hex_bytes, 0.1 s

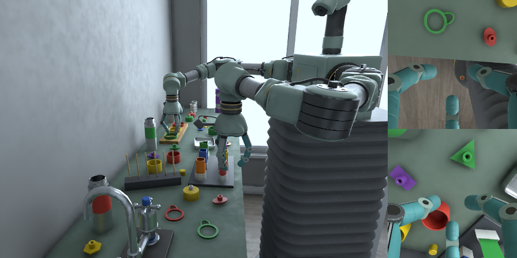R -109 420 1272, 0 100 0, 100 0 -4, 36, tips 0 -26 147, 23 13 146, -22 13 146. L 98 335 716, 0 100 0, -45 0 89, 46, tips 0 31 146, 27 -16 146, -27 -16 146. Base. Camera 546, -1 31 95, 100 2 0

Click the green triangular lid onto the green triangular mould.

8B07F38B1800800800BF28008008008008008008008008007FC8047FE800800800ACC800800800800800800800800800800800800
